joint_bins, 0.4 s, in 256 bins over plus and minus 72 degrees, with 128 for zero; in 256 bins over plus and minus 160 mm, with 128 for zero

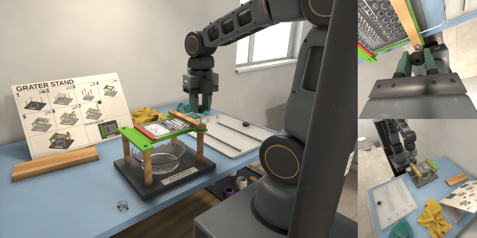R joints -4 -12 123 0 69 -164, 357 19 1075, 0 0 -100, -21 -98 0, 31. Torso joints 472. Base. Camera -163 477 1305, 76 -54 -36, -59 -81 -2

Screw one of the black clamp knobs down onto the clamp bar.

128 130 131 128 123 128 0 128 128 128 128
